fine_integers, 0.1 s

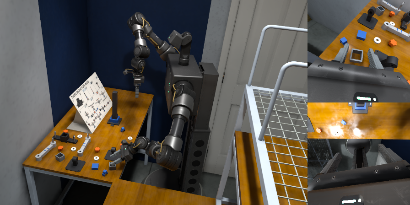R 330 -80 1082, 0 0 -100, 0 -100 0, 110. L 459 366 863, 82 9 -57, 10 -99 0, 56. Base. Camera 362 1650 2013, -8 -86 -50, -100 5 7
32986,-8008,108232,-31411,0,10,11000,45926,36589,86303,-27392,-1397,-14287,5574,0,0,0

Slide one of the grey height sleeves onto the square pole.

32997,-8009,108227,-31412,-2,9,11000,45935,36604,85084,-27395,-1400,-14295,5574,1,0,-1
